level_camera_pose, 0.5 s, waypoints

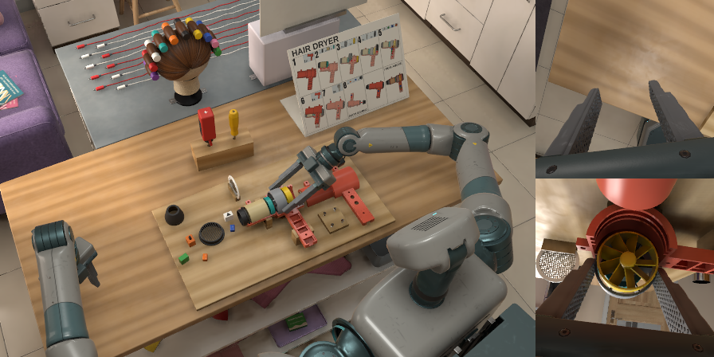R 41 1422 976, -73 57 -37, 45 0 -89, 76. L -447 1321 623, 0 100 0, 54 0 84, 63. Base. Camera 1502, 0 80 59, 100 0 0
R510856494427557463545500411076 L388830406500600500554500584063 B500500500

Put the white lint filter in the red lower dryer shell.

R511854495426557464544500410089
